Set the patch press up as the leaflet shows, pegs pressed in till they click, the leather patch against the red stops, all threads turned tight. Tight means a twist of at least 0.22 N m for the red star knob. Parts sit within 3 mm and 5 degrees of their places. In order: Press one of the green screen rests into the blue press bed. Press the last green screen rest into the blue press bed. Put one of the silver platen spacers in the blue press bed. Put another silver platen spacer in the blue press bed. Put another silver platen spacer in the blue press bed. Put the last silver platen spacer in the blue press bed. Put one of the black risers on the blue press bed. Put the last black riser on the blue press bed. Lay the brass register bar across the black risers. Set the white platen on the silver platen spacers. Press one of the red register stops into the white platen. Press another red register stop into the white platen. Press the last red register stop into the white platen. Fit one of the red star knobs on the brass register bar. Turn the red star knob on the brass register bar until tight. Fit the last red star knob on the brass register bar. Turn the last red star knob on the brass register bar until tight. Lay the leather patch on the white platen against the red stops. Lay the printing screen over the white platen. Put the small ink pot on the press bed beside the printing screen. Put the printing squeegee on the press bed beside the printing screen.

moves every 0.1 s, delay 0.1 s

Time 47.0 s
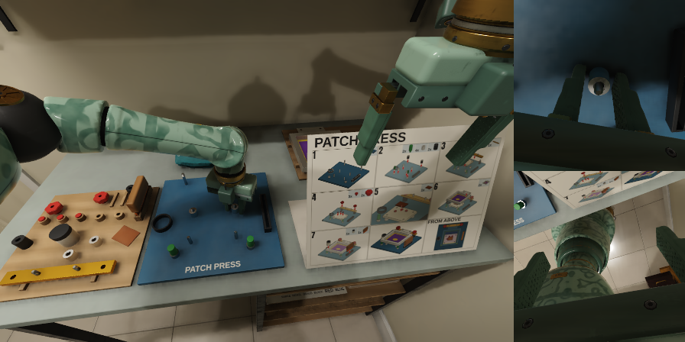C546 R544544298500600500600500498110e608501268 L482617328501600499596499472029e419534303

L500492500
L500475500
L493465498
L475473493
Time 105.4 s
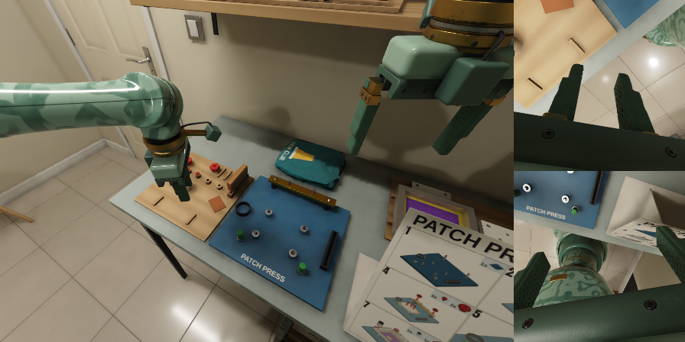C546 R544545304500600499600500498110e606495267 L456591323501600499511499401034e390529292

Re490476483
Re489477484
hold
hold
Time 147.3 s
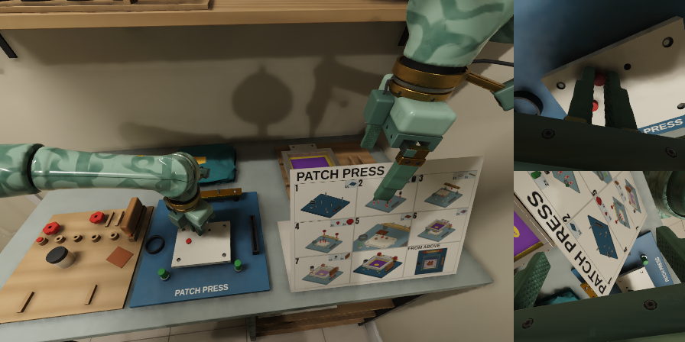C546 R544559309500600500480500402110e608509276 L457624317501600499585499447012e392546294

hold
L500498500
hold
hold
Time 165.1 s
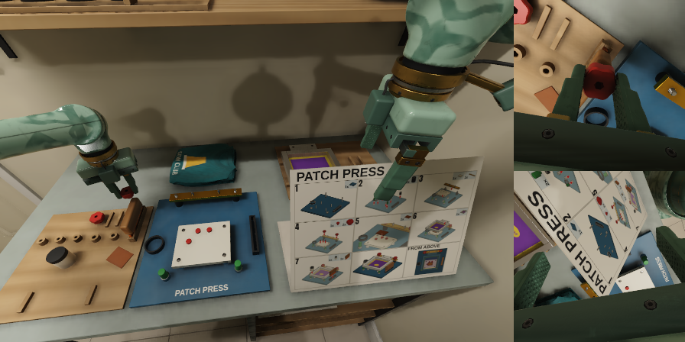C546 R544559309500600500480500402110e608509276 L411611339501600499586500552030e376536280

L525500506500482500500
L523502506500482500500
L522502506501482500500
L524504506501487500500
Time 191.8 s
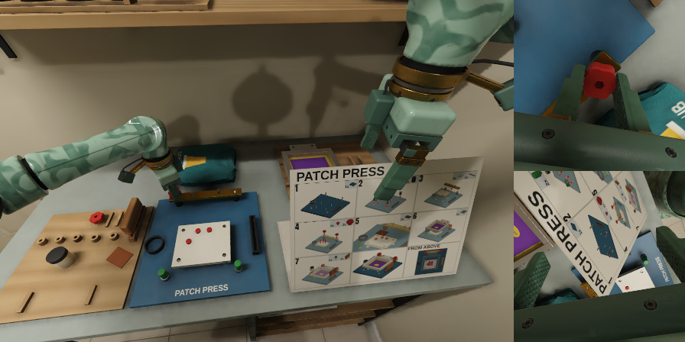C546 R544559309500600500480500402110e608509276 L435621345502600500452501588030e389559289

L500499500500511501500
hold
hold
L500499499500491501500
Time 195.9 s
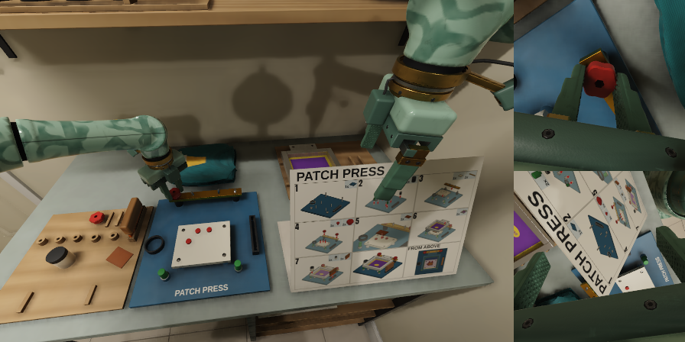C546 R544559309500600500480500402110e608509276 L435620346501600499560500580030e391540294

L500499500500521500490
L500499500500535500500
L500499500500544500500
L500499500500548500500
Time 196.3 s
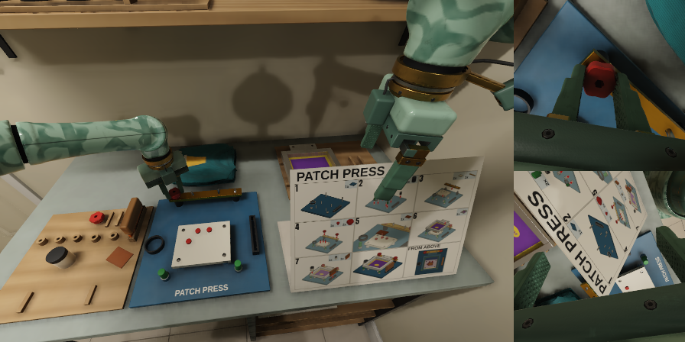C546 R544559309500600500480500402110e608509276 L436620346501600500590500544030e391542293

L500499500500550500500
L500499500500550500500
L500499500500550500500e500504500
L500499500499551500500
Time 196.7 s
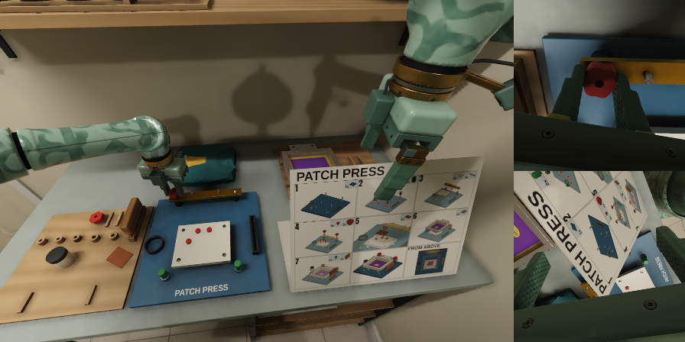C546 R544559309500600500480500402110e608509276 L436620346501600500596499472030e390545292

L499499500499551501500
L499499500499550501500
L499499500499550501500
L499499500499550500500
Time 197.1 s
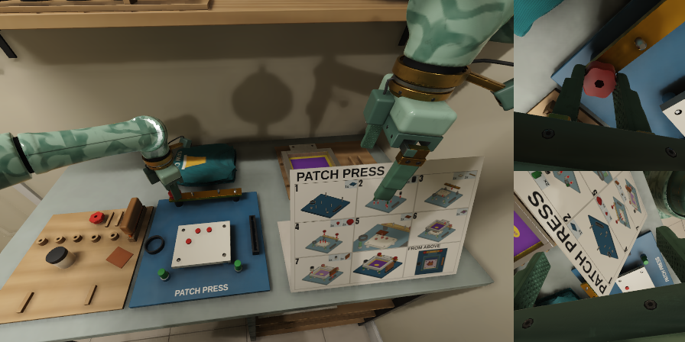C546 R544559309500600500480500402110e608509276 L436620346501600500550500413030e389548291

L499499500499550501500
L499499500499550501500
L499499500499550501500
L499499500499550501500
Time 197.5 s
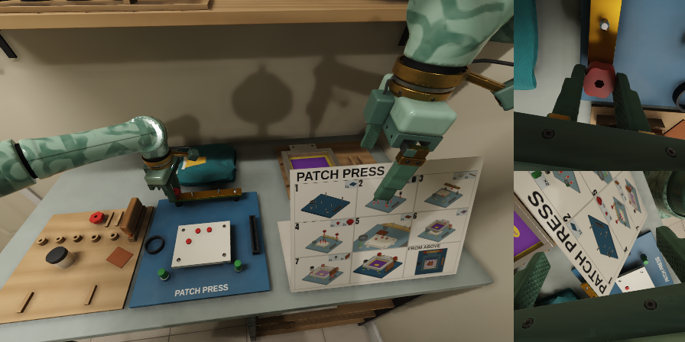C546 R544559309500600500480500402110e608509276 L436620346501600500477501403030e389552291

L499499500499550501500e501502500
L499499500499550501500
L499499500499550501500
L499499500499544501500
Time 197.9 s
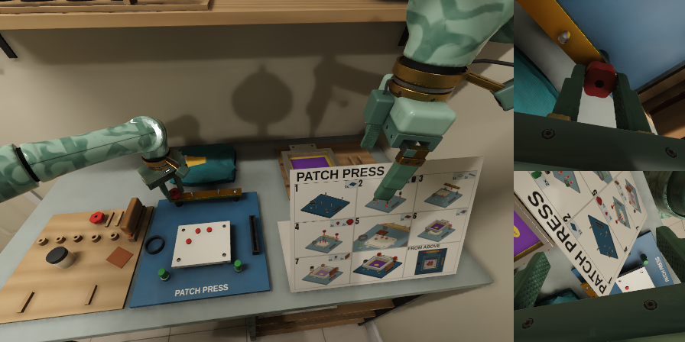C546 R544559309500600500480500402110e608509276 L436620346502600500417501444030e389554290

L499499500500534501500
L499499500500526501500
L499499500500522501500
L499499500500519501500
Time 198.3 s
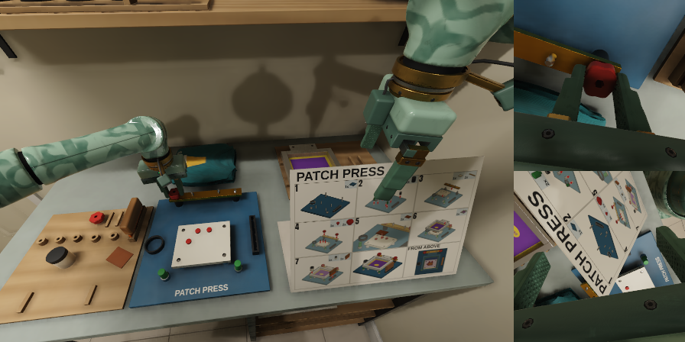C546 R544559309500600500480500402110e608509276 L436621346502600500401502484030e389555290

L499499500500518501500
L499499500500518502500
L499499500500519502500
L499499500500519501500
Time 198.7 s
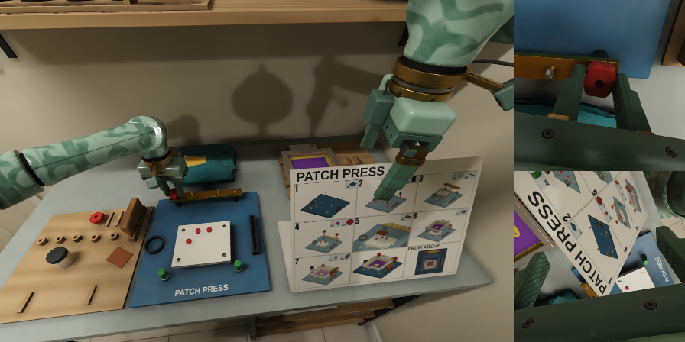C546 R544559309500600500480500402110e608509276 L436621346502600500401502512030e389556290

L499499500500519501500
L499499500500519501500
L499499500500519501500
L499499500500517501500
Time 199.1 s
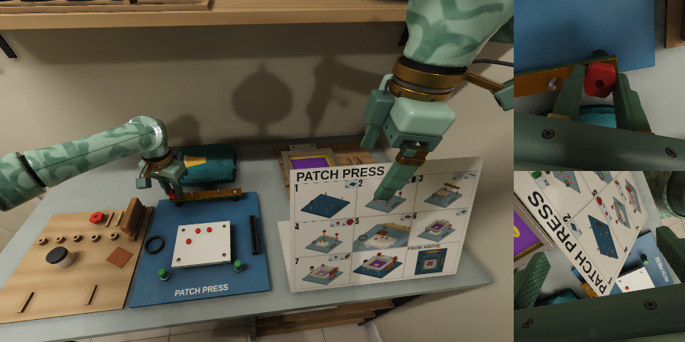C546 R544559309500600500480500402110e608509276 L436621346501600499408502538030e389558289

L500500500500499500500
hold
L500500500500495500500
hold
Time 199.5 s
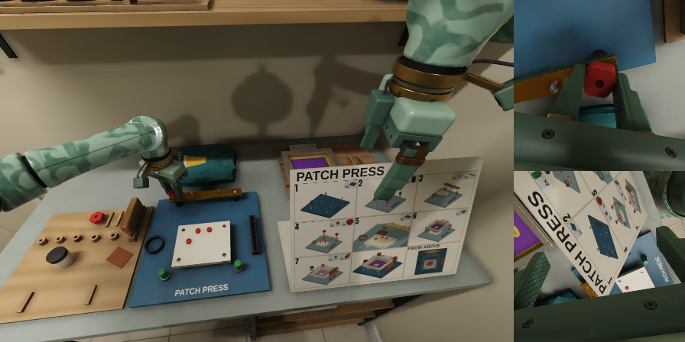C546 R544559309500600500480500402110e608509276 L436621346501600499408502539030e389558289

hold
L500500500500498500514
hold
L500499499500498500500
L500499499500488500500
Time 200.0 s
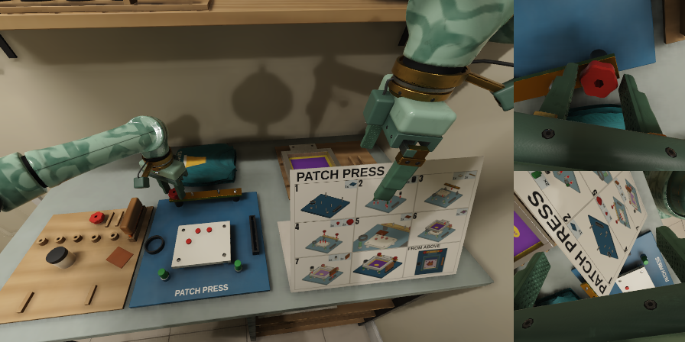C546 R544559309500600500480500402110e608509276 L436621346501600499407502537044e389558289

L500499499500474500500
L500500500500463500500
L500500500500456500500
L500500499500453500500
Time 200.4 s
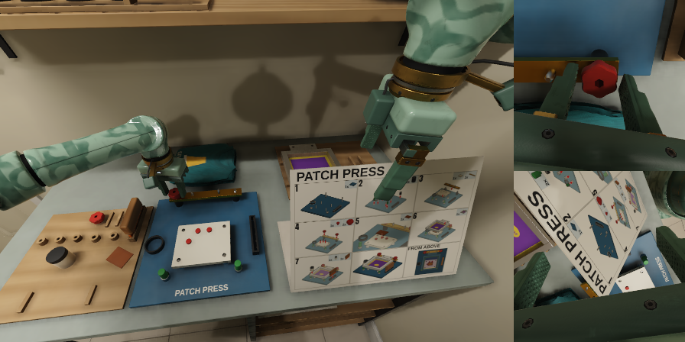C546 R544559309500600500480500402110e608509276 L435621346501600499400501496044e389556290

L500499499500452500500
L500499499500452500500
L500499500500453500500e500491502
L500500500500461500500
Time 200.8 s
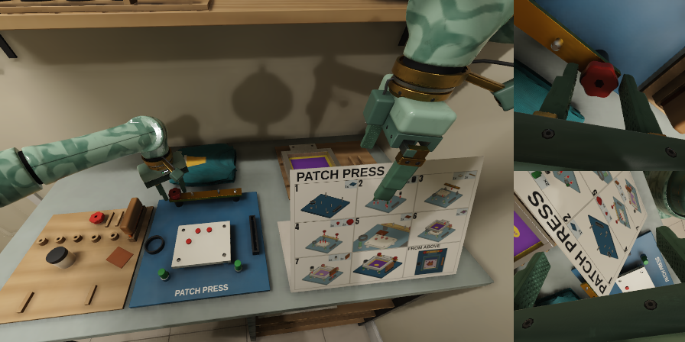C546 R544559309500600500480500402110e608509276 L436621345502600500427501431044e389554290

L500498500500470500500
L500491499500483500500
L499482499500494500500
L488482496500498500500
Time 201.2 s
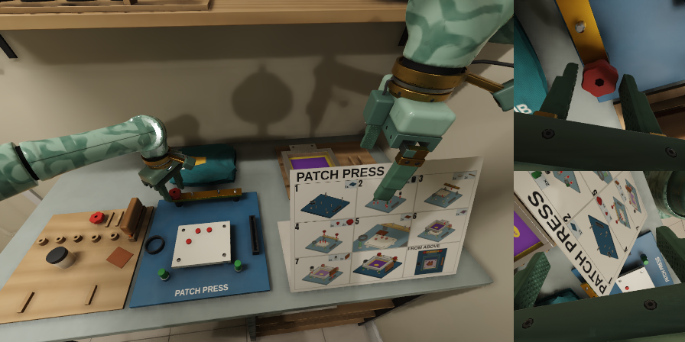C546 R544559309500600500480500402110e608509276 L435618346502600500458501409044e388551290

L473487492500498500500
L465493490500493500500
L465497491500487500500
L464499490500484500500
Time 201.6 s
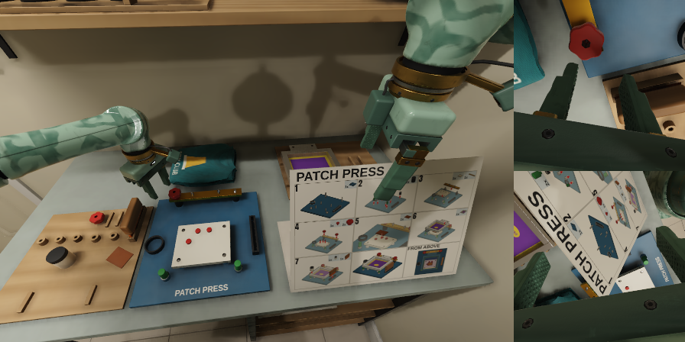C546 R544559309500600500480500402110e608509276 L424613343502600500465501406044e380548283

L460500489500483500500
L455500488500483500500
L453500487500483501500
L455501487500483501500
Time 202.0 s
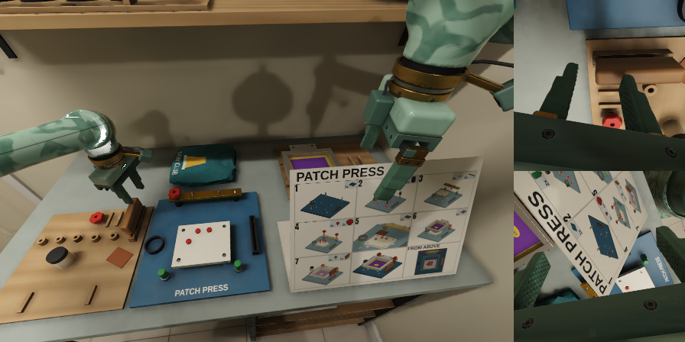C546 R544559309500600500480500402110e608509276 L406614338502600501490501400044e371547273

L459503488500483500500
L464505490500484500500
L468508492500486500500
L472513492500491501500
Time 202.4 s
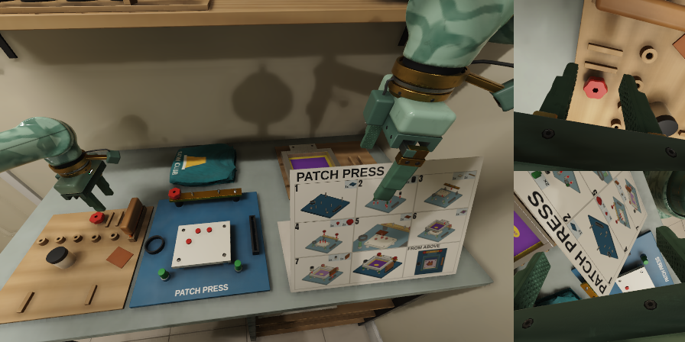C546 R544559309500600500480500402110e608509276 L389615334501600501515501401044e366547265

L475518493
L482520495
L491518497
L498511499
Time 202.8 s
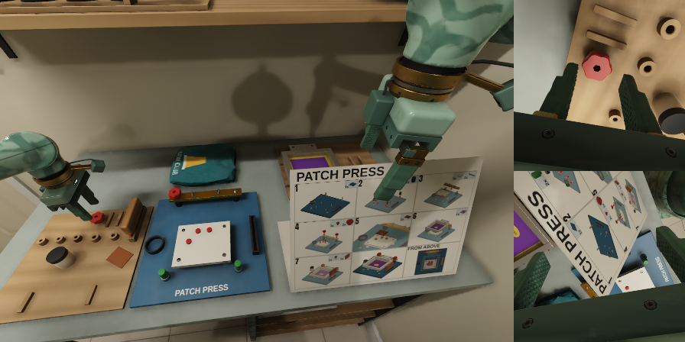C546 R544559309500600500480500402110e608509276 L379623332501600501521501402044e365549262

L500504499
hold
hold
L501506501500501499500
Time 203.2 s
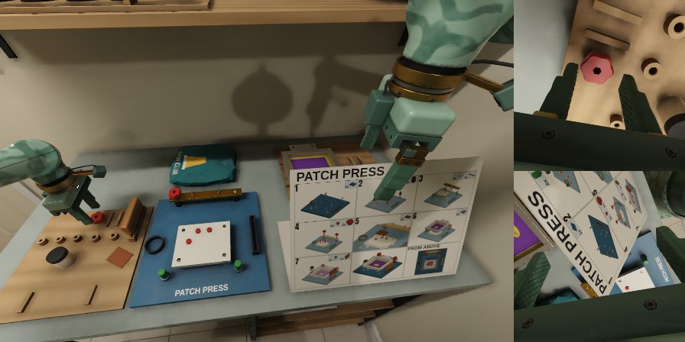C546 R544559309500600500480500402110e608509276 L379625331501600501520501402044e365549262

L501513503e504503508
L500514502500501500500
L500510501
L500507499
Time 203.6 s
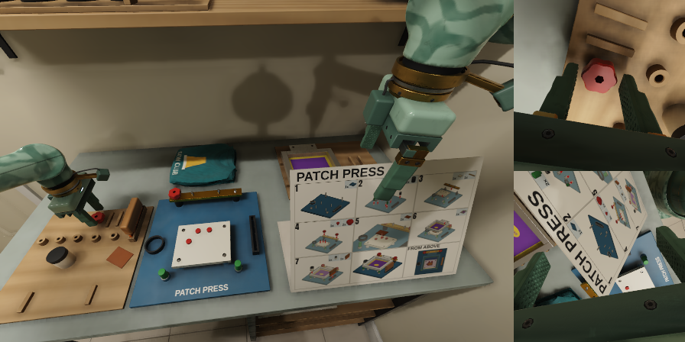C546 R544559309500600500480500402110e608509276 L379630332501600501519501402044e366551264

L500505499
hold
hold
L500499500500500500479
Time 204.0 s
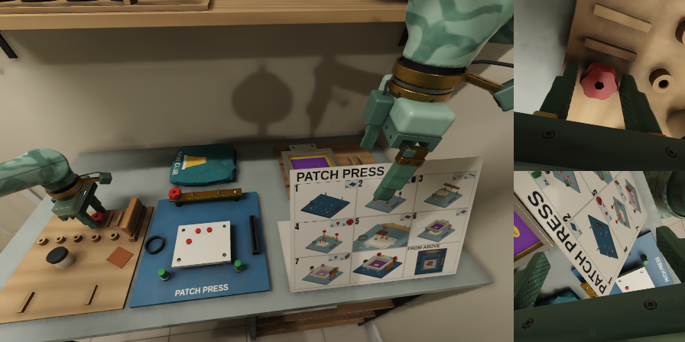C546 R544559309500600500480500402110e608509276 L379632332501600501519501402044e367551265

hold
hold
hold
L500497499
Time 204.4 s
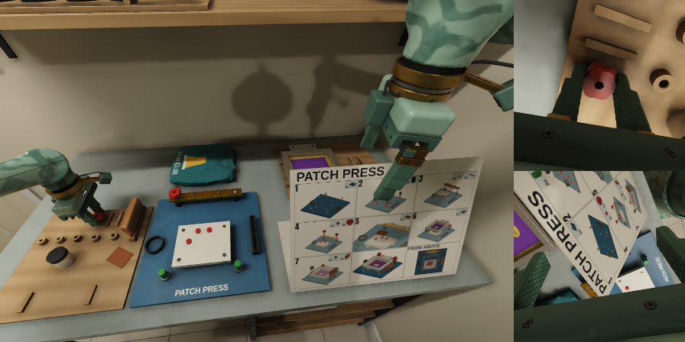C546 R544559309500600500480500402110e608509276 L379632332501600501519501402030e367551265

L500486499
L502473500500500500490
L509462502
L517458503500499500500
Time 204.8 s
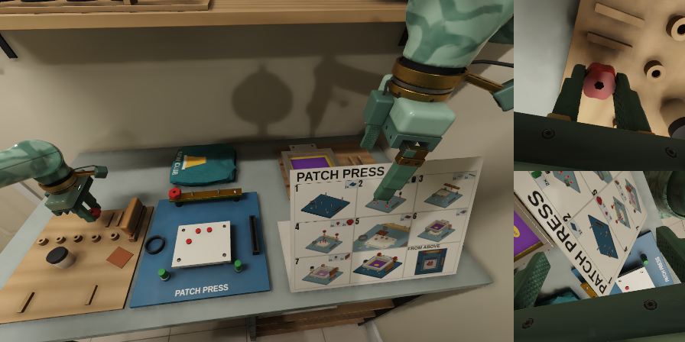C546 R544559309500600500480500402110e608509276 L381622333501600501519501402030e365548263

L522469504500494500500
L525483505499489500500
L524492505499485499500
L522495505500482500500
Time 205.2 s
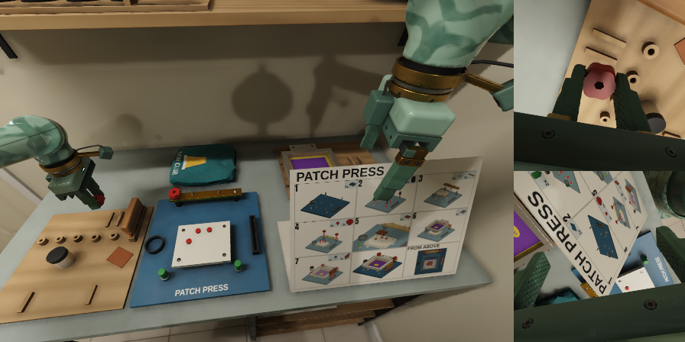C546 R544559309500600500480500402110e608509276 L391613334501600500533500406030e367545266

L522497504500481500500
L524497504500481500500
L526497505501481500500e508495514
L528498506501481499500
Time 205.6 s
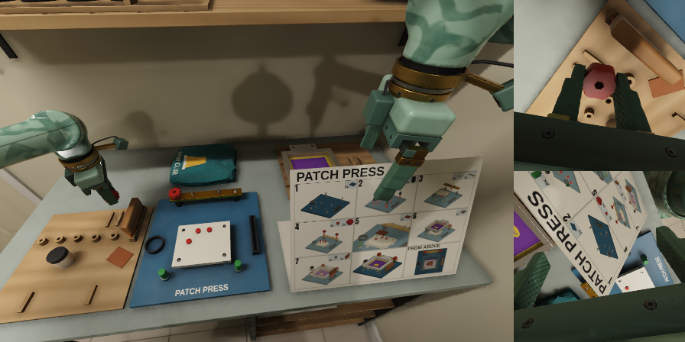C546 R544559309500600500480500402110e608509276 L401612336500600501559500419030e370544271

L529499506500481499500
L530499506500481500500
L532499506500481500500
L532499506500481499500
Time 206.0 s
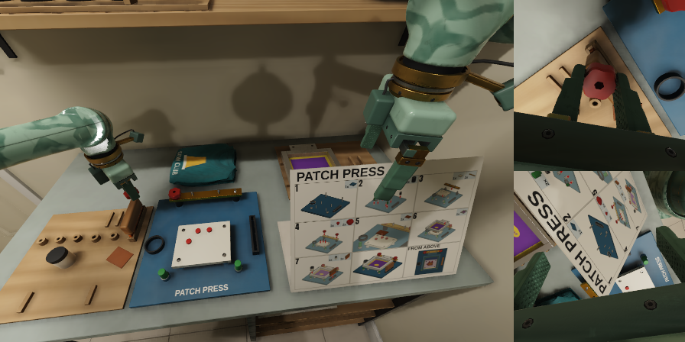C546 R544559309500600500480500402110e608509276 L414611339500600500579500439030e375543278

L532499506500481499500
L531499506500481500500
L531500506500481500500
L532500506501481500500
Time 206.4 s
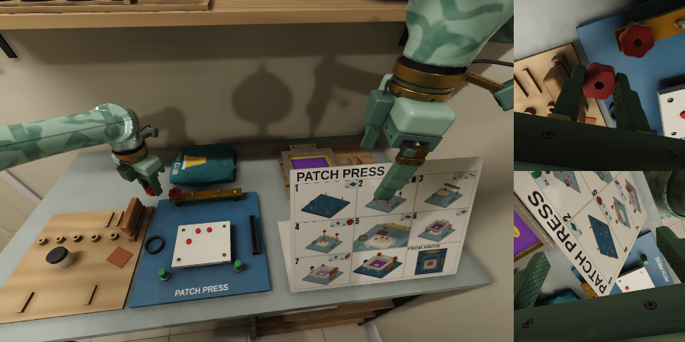C546 R544559309500600500480500402110e608509276 L428611342501600500593499464030e382543286

L532499506501481500500
L531499506500481499500
L532499506500481499500
L532499506500481500500
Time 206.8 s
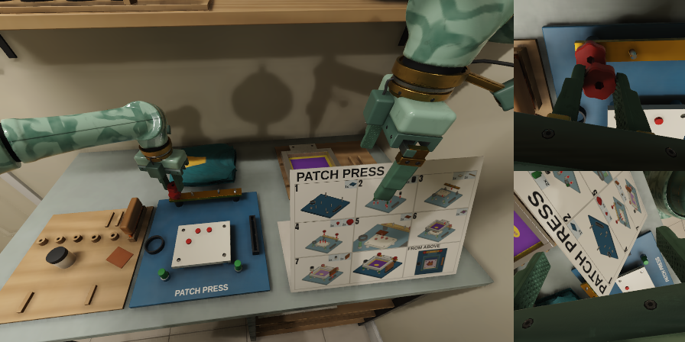C546 R544559309500600500480500402110e608509276 L442611344501600500600499492030e391542293

L531499506500481500500e524493515
L531500506501481499500
L529500506501481499500
L527500505500481500500
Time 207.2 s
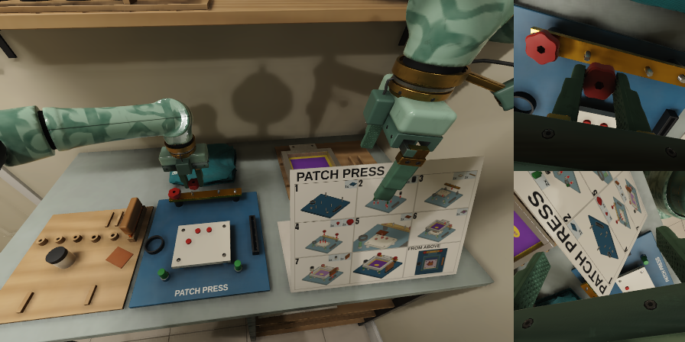C546 R544559309500600500480500402110e608509276 L455611347501600500598499521030e402540299

L525500504500481500500
L524500504500481500500
L522500504500481499500
L520500504501482499500
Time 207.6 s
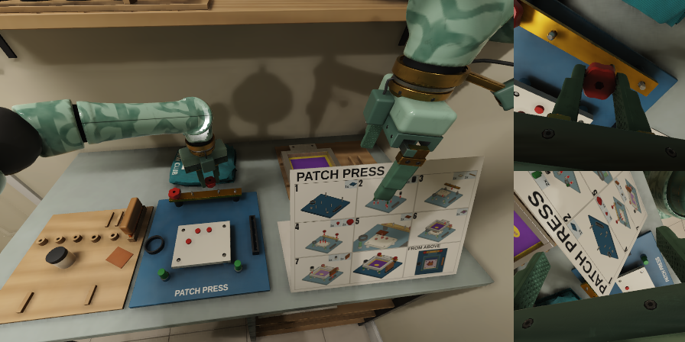C546 R544559309500600500480500402110e608509276 L465612349501600499588499548030e411539303

L521502504501485500500
L524503504500489500500
L522506504
L517508503
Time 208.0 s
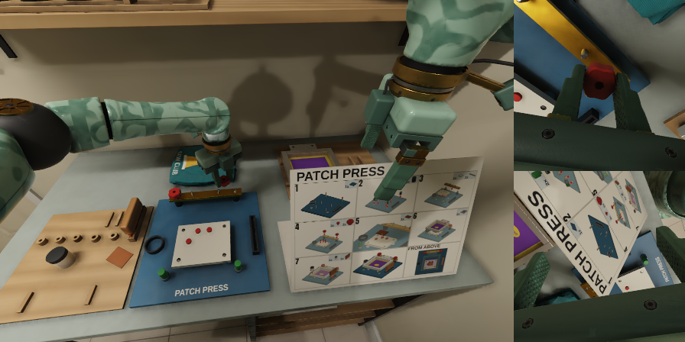C546 R544559309500600500480500402110e608509276 L475613351501600499578500562030e421540305

L509506501
L503502500
hold
hold
hold
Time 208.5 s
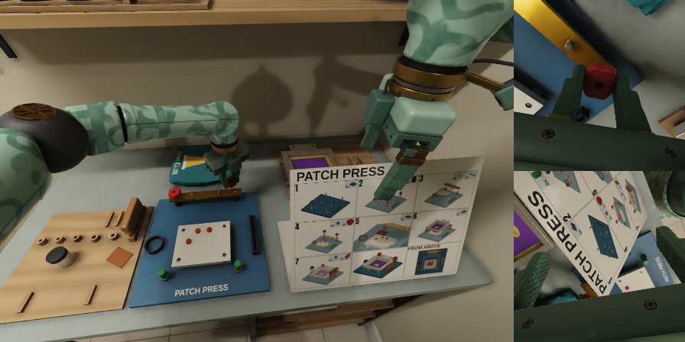C546 R544559309500600500480500402110e608509276 L477615351501600500579499562030e423541306

L501500499
L503502498
L505503498
L505502498501500501500
L504502498
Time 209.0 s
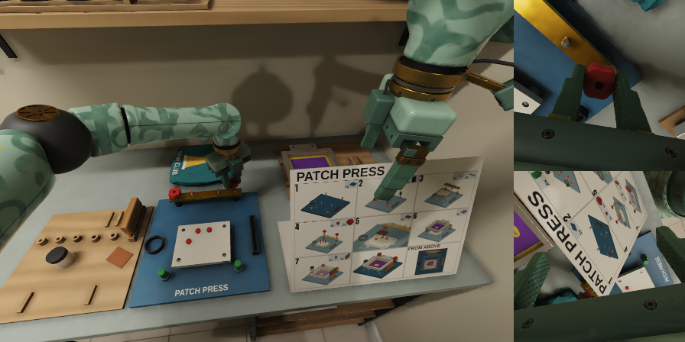C546 R544559309500600500480500402110e608509276 L479616351501600500579499562030e425542306

L503503498
L502505499
L501505499
L500505499
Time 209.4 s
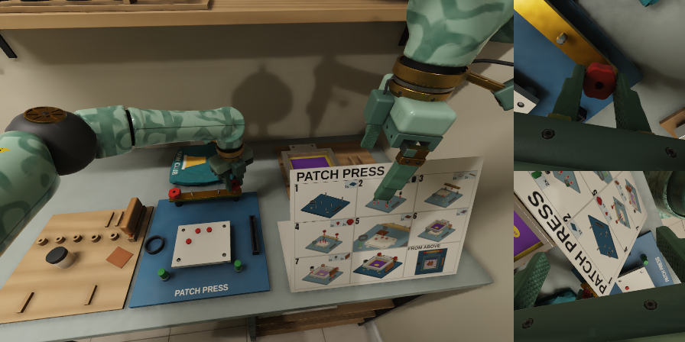C546 R544559309500600500480500402110e608509276 L480618350500600500579500562030e426543306

L500505499
L500505499
hold
hold
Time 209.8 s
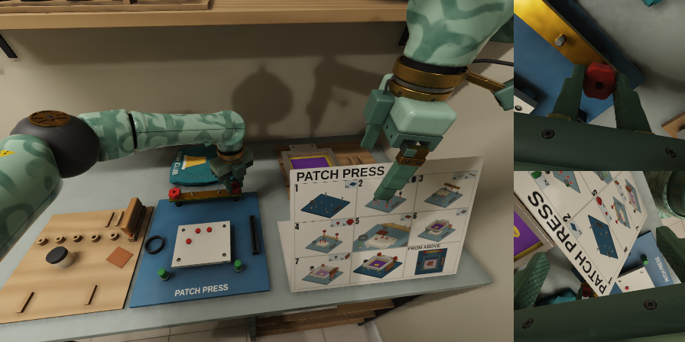C546 R544559309500600500480500402110e608509276 L480620350500600500578500562030e426544306

L500502500500515500500
L500502500500532500500
L500502500500543500500
L500502500500550500500
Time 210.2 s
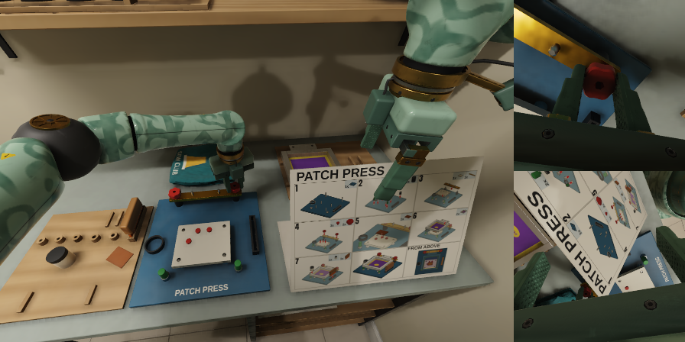C546 R544559309500600500480500402110e608509276 L480620350501600500596499527030e425546306

L500502500500553501500
L500501500500554501500e500507499
L499501500500554501500
L499501500500553501500
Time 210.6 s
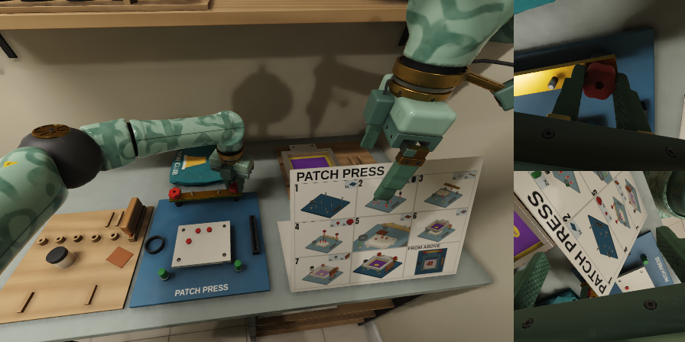C546 R544559309500600500480500402110e608509276 L480620350501600500587499451030e424550305

L499501500500553501500
L499501500500554502500
L499501500500554502500
L499501500500554502500
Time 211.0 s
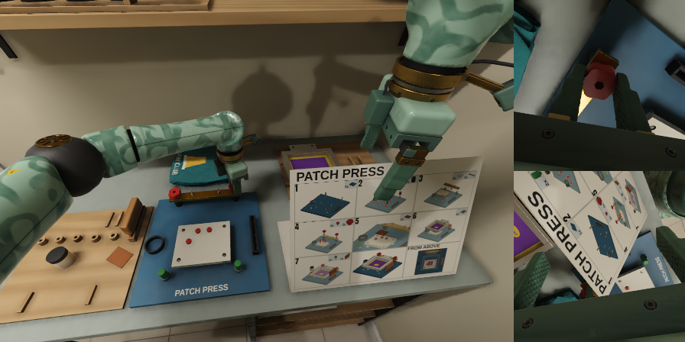C546 R544559309500600500480500402110e608509276 L480620350502600500526499403030e424554305

L499501500500554502500
L499501500500553502500
L499501501500553502500
L499501501501554501500
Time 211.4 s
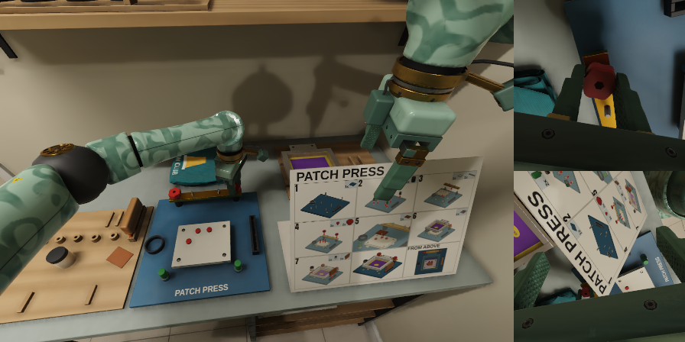C546 R544559309500600500480500402110e608509276 L480620350502600499450500414030e424557304

L499501501501554501500e501504500
L499501501501554502500
L499501501501553501500
L499501501500553501500
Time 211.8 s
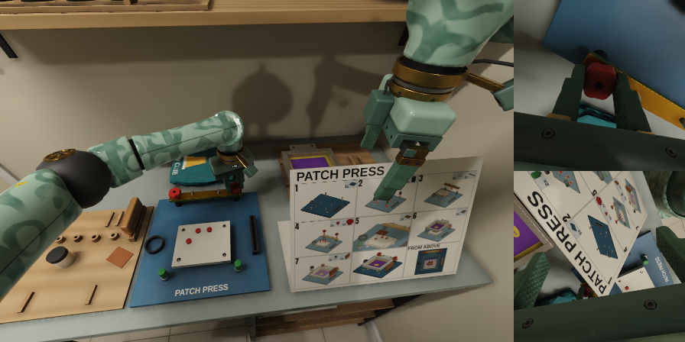C546 R544559309500600500480500402110e608509276 L480620350501600500403501475030e424559303

L499501501500554501500
L499501501501554501500
L499501501501553501500
L499501501500554501500
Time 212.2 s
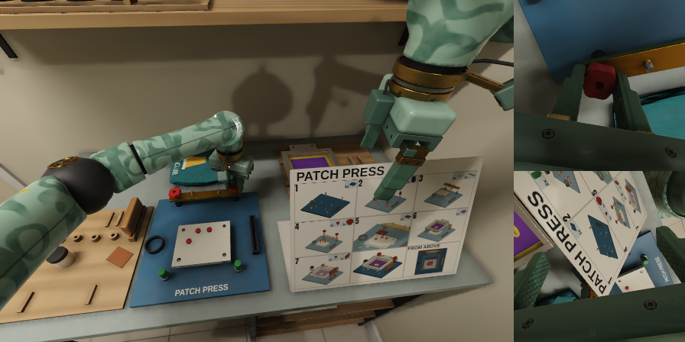C546 R544559309500600500480500402110e608509276 L480620350501600500414501552030e424562303

L500501501500554501500
L500501501501552501500
L500501501501543501500
L500501501501531501517
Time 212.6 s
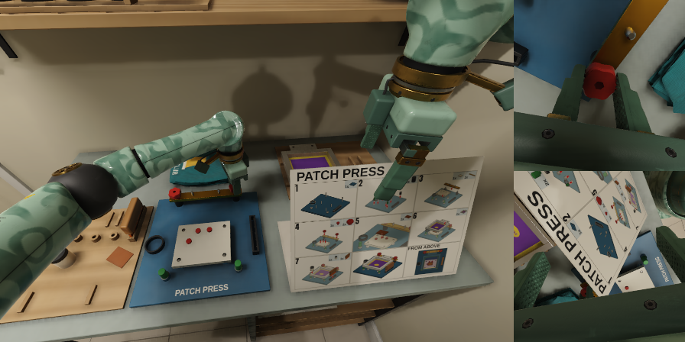C546 R544559309500600500480500402110e608509276 L480620350501600499471501596030e425565302

L500501501501517501500
hold
hold
L500499499500497500500
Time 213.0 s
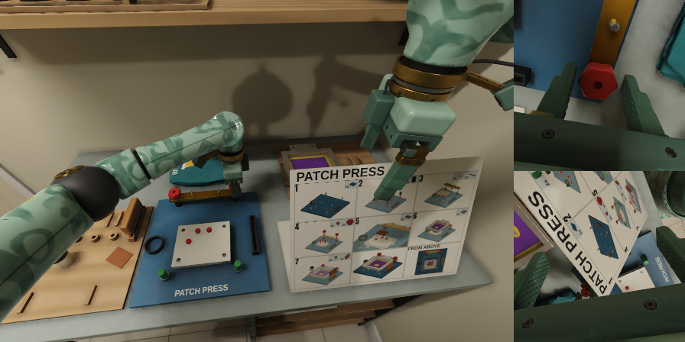C546 R544559309500600500480500402110e608509276 L480620350501600500485500599047e425565301

L499499499500484500500
L500499500500469500500
L500500500501456500500
L500500499501449500500e498492502
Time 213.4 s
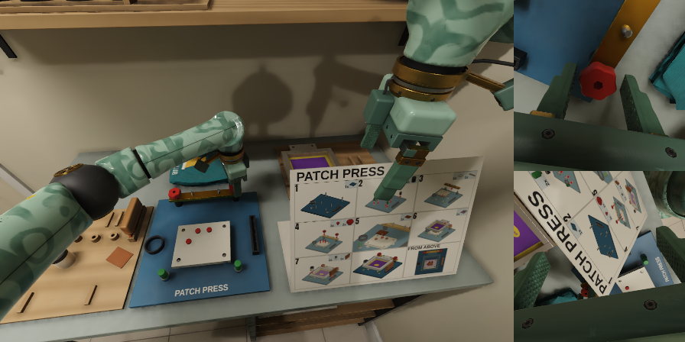C546 R544559309500600500480500402110e608509276 L480620350501600500446500584047e425564302

L499499499501446500500
L500498500501444499500
L500499500500444499500
L500499500500445499500
